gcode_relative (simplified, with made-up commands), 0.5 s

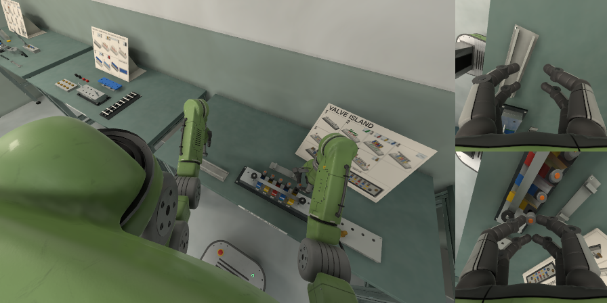R 501 -88 137, 0 -1 -100, 82 57 -1, 14, tips 18 -15 147, 18 15 147, -18 9 144, -18 -7 145. L 454 394 101, 0 0 -100, 93 36 0, 38, tips 18 27 147, 18 -27 147, -18 -27 147, -18 27 147. Base. Camera 95 38 783, 49 29 -82, 52 -86 0

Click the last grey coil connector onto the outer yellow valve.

T1 G91 G1 X-1.0 Y-3.1 Z-17.4 A0.0 B0.0 C0.0 S0.0
